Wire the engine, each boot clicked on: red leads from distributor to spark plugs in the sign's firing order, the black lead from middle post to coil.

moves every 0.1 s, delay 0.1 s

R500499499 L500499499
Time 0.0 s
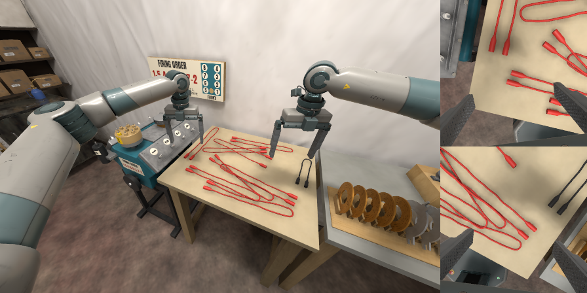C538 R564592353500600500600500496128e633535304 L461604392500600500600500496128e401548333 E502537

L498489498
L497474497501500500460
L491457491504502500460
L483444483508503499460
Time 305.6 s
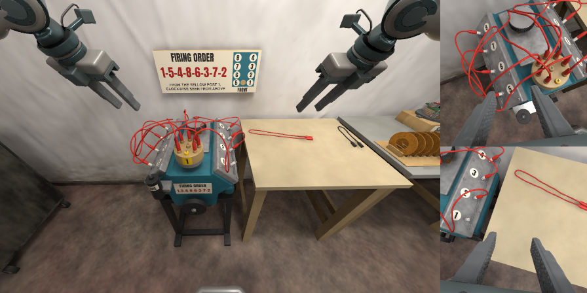C541 R572556361489588546598502518056e645511278 L426555361511588546598499478056e353518282 E500540

hold
hold
hold
hold
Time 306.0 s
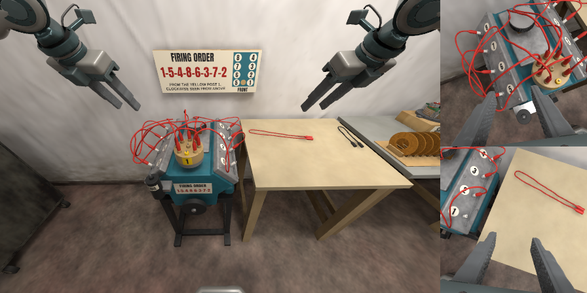C541 R574555360490588547598500521056e646511277 L426555361511588546598499478056e353518282 E500540

B502496500
B506490500
L501499500 B510483501
B515476501
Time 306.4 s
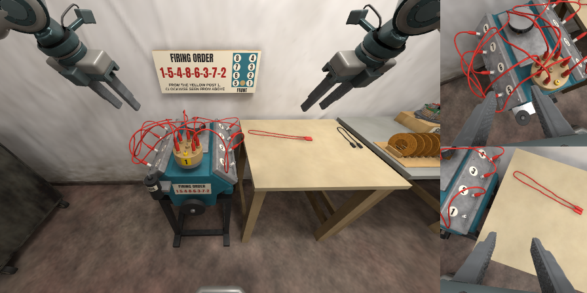C541 R574555361490588547598500521056e647511278 L427555362511588546598499478056e354518283 E500540

B519469501
B523463501
B526458502
B529453502
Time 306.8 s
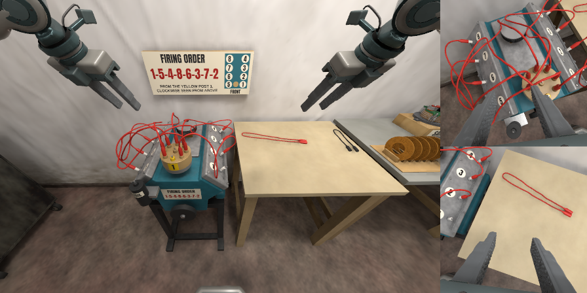C541 R574555361490588547598500521056e646511277 L426555362511588546598499478056e354518283 E500540

B531448502
B533444502
B536441502
B537439502
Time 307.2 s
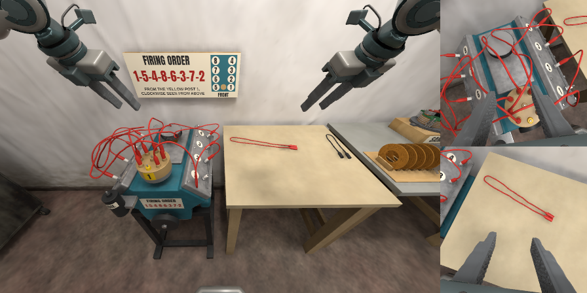C541 R574555361490588547598500521056e646511277 L426555362511588546598499478056e353518282 E500540

B538438502
B539437502
B539437502
B538438502
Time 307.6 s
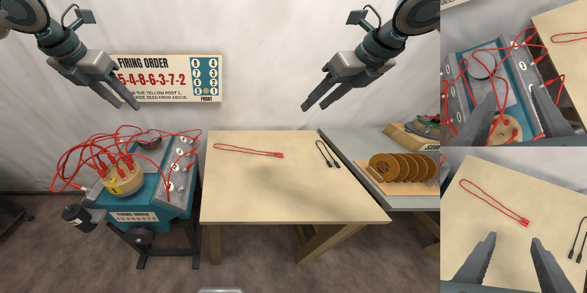C541 R574555361490588547598500521056e646511277 L426555361511588546598499478056e353518282 E500540

B536440502
B535442502
B533446502
B531450502
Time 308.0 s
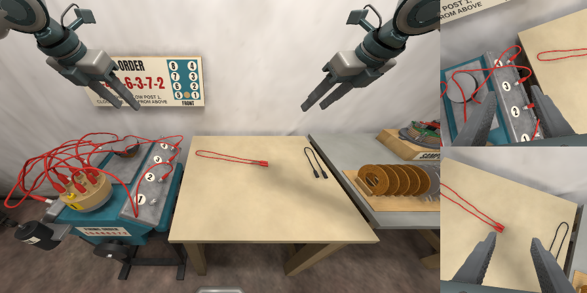C541 R574555360490588547598500521056e643511275 L426555361511588546598500478056e350518280 E500540

B527455502
B524460502
B521466501
B517472501
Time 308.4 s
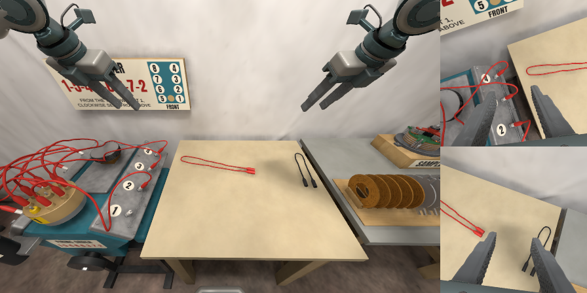C541 R573555360490588546598500521056e645511277 L426555361511588546598500478056e352518282 E500540

B513479501
B508486501
B504493500
hold
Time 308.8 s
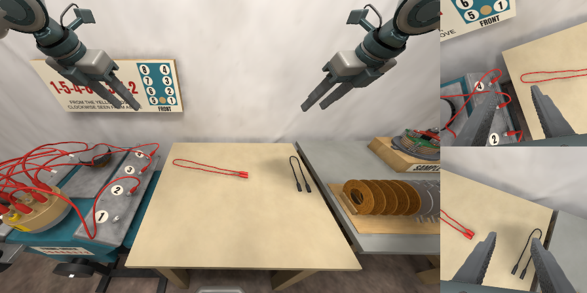C541 R573555360490588546598500521056e645511276 L426555361511588545598500478056e352518281 E500540

hold
hold
hold
hold
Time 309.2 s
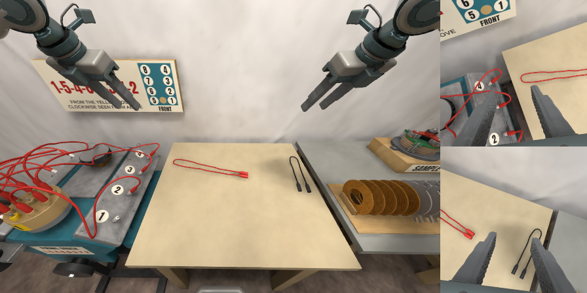C541 R574555360490588547598500521056e646511277 L426555361511588546598499478056e353518282 E500540

hold
hold
hold
R502502499498496499500 L515507498495492501500
R506505499495492499500 L531516498490484501500
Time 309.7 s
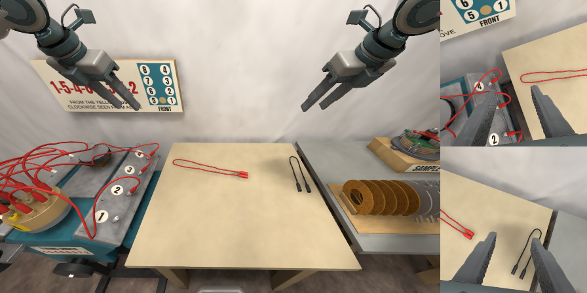C541 R574555361490588547598500521056e646511277 L426555361511588546598499478056e353518282 E500540

R510509499493488498500 L551526498483475502500
R513513499491485498500 L564532498480470501500e568470561
R515514498490482496500 L573535496477466499500e576475563
R516515497488480495500 L576536494477464497500e580484561
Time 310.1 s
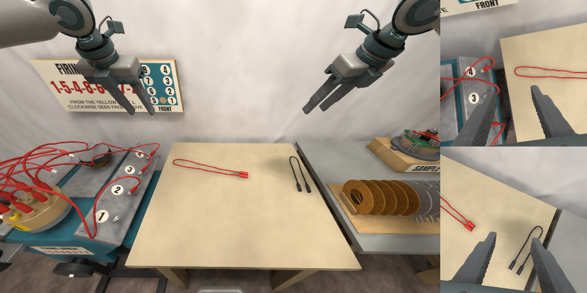C541 R576557361487591540595500531056e647513278 L439561361501594534600499499056e366511295 E500540

R516515497488478494500 L578536493477463494500e577496557
R517515498488478493500 L580537494477463492500e573506552
R518516498488477492500 L582537495478463489500e565515546
R518516498488477491500 L583536496479463487500e558523541
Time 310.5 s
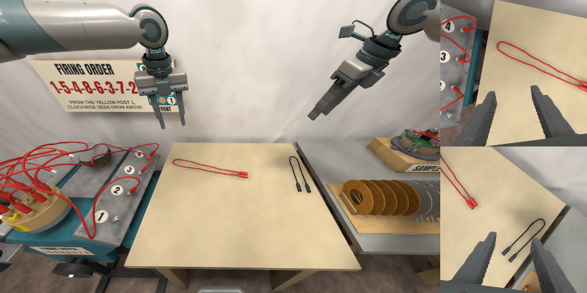C541 R581563360485596523584500554056e645516282 L465574360498600505591500542056e395508316 E500540

R518516498489477490500 L584535497480463484500e548529535
R519516498490477489500 L585535497482462482500e539533530
R519516499490477489500 L586535499484462480500e531536526
R520515499491477488500 L585536500486463479500e525539523
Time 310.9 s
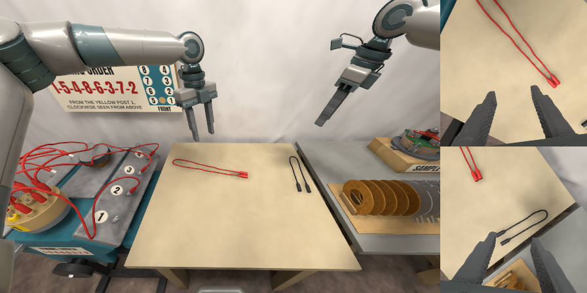C541 R588569360492599508568500573056e642516287 L492586359516598486567500575056e408517326 E500540

R520514500492478488500 L582540502487465477500e516545520
R519514500493479488500 L575547503489468475500e508551518
R518512500494481489500 L562557503491473475500
R515511500495483490500 L549564502493479475500
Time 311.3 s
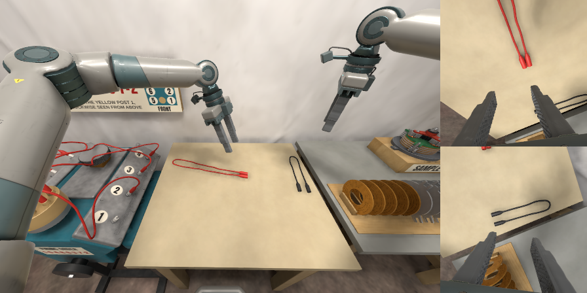C541 R594573360503600498549500587056e639516291 L517599359543589483535501594056e413530332 E500540

R513509501496485491500 L532565501495486478500
R511507501497487492500 L519562500497492481500
R510506500498489493500 L509552500498496486500
R508505499499491494500 L503542499499498489500e489549498
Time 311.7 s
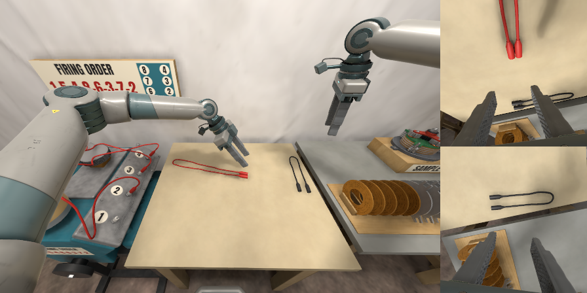C541 R598577361513599495534500594056e637517293 L528619360563576486520501598056e409552334 E500540

R506503499499494496500 L501526499
hold
hold
hold
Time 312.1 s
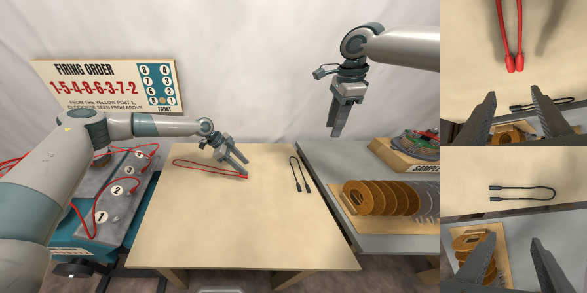C541 R601578361518598495527500596056e637517294 L529628360569571486519500598056e408559334 E500540

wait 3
L499499499
R497498499 L498499499
L497499499
hold
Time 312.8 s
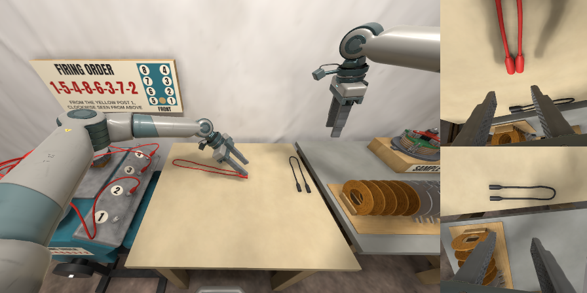C541 R600578361518598495527500596056e637517294 L529628360569571486519500598056e408559334 E500540

hold
hold
hold
L490509497501500501464
L482520496501500502500
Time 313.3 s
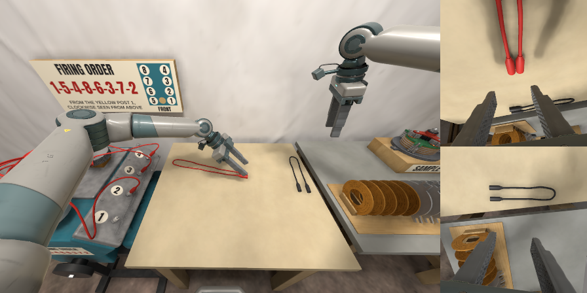C541 R600578361518598495527500596056e637517294 L528629360569571486519500598051e407559333 E500540

L478528497
L480529498500500502500
L486526500
L493522500
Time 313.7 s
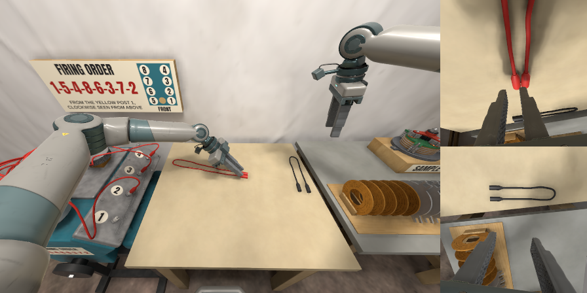C541 R600578361518598495527500596056e637517294 L523637360568572487519500598020e404564332 E500540

L501516501
R499499498 L507510502
L513504502
L517502499
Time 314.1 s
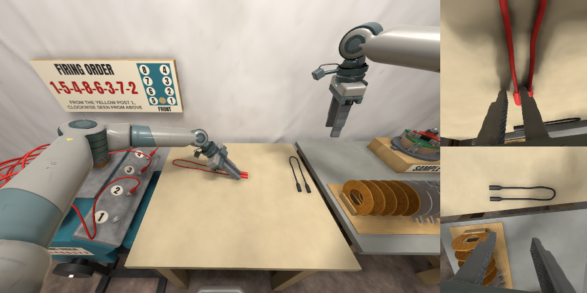C541 R600578361518598495527500596056e637517294 L523642360567573487519500598020e406567332 E500540

L519502496
L519502495
L513500497
L508500497
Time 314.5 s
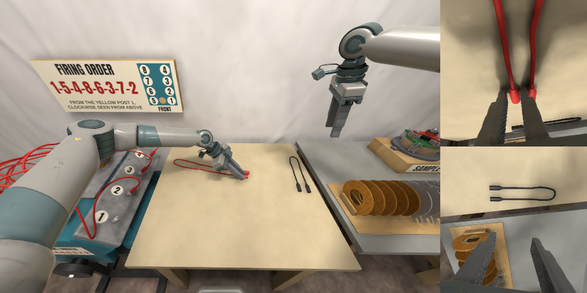C541 R600578361518598495527500596056e637517294 L528642360567573487519500598020e410567334 E500540

L504500498500500499480
hold
hold
hold
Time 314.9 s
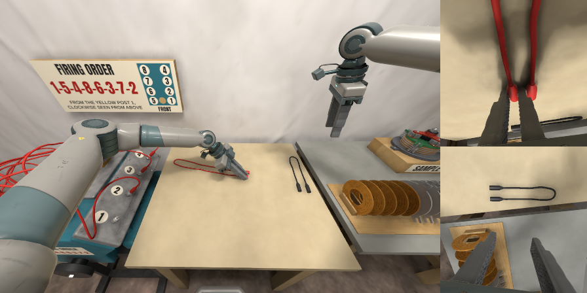C541 R600578361518598495527500596056e637517294 L530642360567573487519500598014e411567334 E500540

hold
hold
L499486497501501501500e500489501
R499499500 L498470495501503502500e501478502
L495452487502508504500e501461503
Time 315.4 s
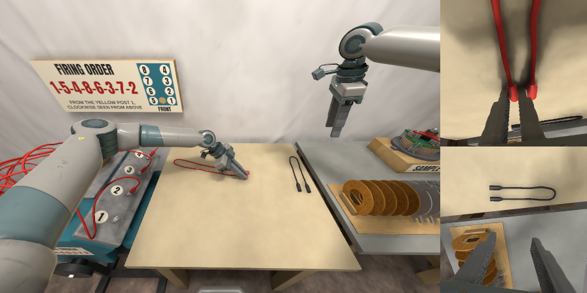C541 R600578361518598495527500596056e637517294 L530639359567573487520500598014e411564334 E500540

R499498499 L491443475502514507500
L486446458503520509500
R497499499e496497504 L482454442503524510500
R483504500500500498500 L478466430503525509500
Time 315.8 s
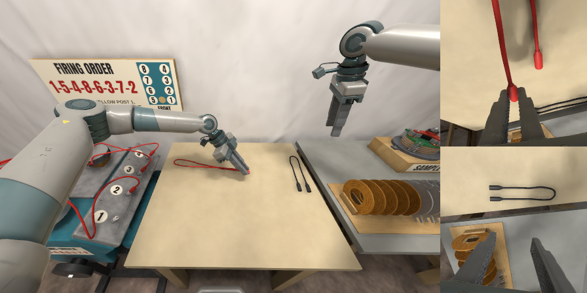C541 R600577361518598495527500596056e637517294 L527624351559578480533499594014e410552334 E500540

R467509501499500495500 L476475424503525508500
R447516502498500493500 L475483421503525506500
R433520503498499491500e450492544 L475487421503524505500e495481496
R424522504498499491500e439492549 L476489423502523504500e497482496
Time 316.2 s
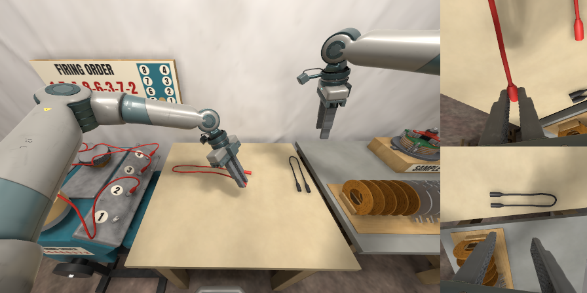C541 R587582362524597493527500596056e628515303 L520617326545584468559499581014e408541333 E500540

R420524503497499490500e431494550 L478490428502521504500
R419524503497500490500e424498550 L480492437502518503500
R418525503497500490500e418503548 L484494448502515502500
R418525504498499490500e414508545 L489496466
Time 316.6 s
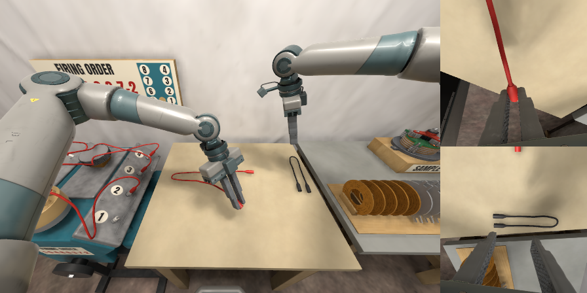C541 R563590364534593490527500596056e606513318 L514614306534586463574499567014e408535332 E500540

R419527503498499490500e410513541 L494497481500505501500
R423533503497499488500e407522537 L497498492
R429541502497499487500e406531533
R442554501496499485500e409542528
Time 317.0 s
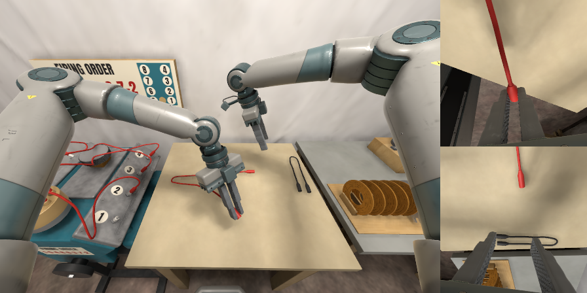C541 R539600365546588487526500597056e578518330 L513613301532586461577500564014e409534332 E500540

R456562501496499484500e416552523
R472565500497500484500e430554516
R486561499497500485500
R495552498498500488500
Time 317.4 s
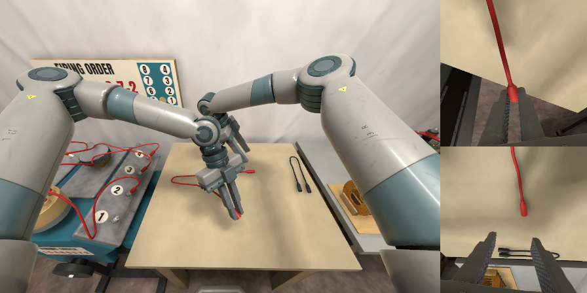C541 R528617365559579484526500597056e559529335 L513613301532586461577500564014e410534331 E500540

R500541498498499491500
R501527498499499494500
hold
hold
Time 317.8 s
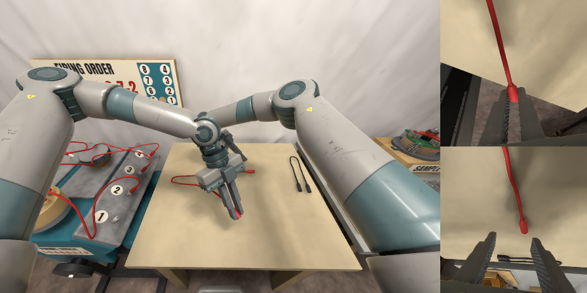C541 R527630365567572482525500597056e547543337 L513613301532586461577500564014e409534331 E500540

hold
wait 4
R502499500 L502500499
R503499500
hold
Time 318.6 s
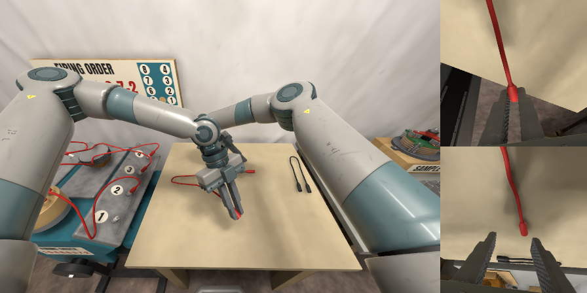C541 R528630365567572483525500597056e548543337 L513613301532586461577500564014e410534331 E500540

hold
hold
hold
R508502500500493500469
